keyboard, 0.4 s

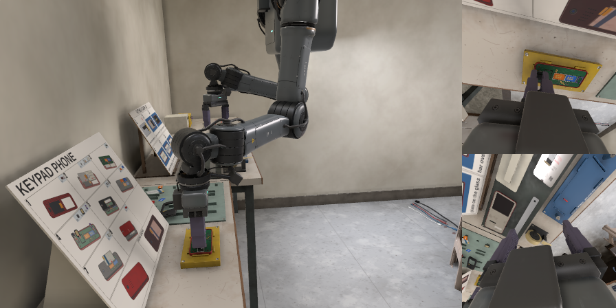R -72 238 1512, 0 100 0, 68 0 73, 94. L -89 368 734, 0 100 0, -4 -1 100, 11. Base. Camera 1213, -1 24 97, 100 5 0

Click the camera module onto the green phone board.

L> f4 w1 x4
